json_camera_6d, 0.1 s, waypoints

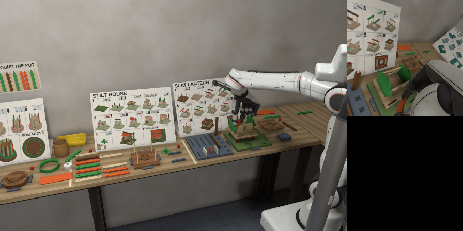R 321 26 1463, -6 88 48, 67 -32 67, 19, tips 21 38 176, 22 92 178, 9 64 89, -14 60 79, -31 60 72. Base. Camera 871, -1 -89 -46
{"arm": {"position": [0.321, 0.026, 1.463], "rotation": [-0.740, -0.363, 0.567, 0.670, -0.318, 0.671], "gripper": 0.019, "thumb": [0.021, 0.038, 0.176], "index": [0.022, 0.092, 0.178], "middle": [0.009, 0.064, 0.089], "ring": [-0.014, 0.060, 0.079], "little": [-0.031, 0.060, 0.072]}, "base": [0.000, 0.000, 0.000]}

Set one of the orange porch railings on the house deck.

{"arm": {"position": [0.338, 0.031, 1.472], "rotation": [-0.680, -0.384, 0.624, 0.731, -0.294, 0.616], "gripper": 0.004, "thumb": [0.023, 0.056, 0.172], "index": [0.024, 0.074, 0.173], "middle": [0.009, 0.064, 0.089], "ring": [-0.014, 0.060, 0.079], "little": [-0.030, 0.059, 0.073]}, "base": [0.000, 0.000, 0.000]}
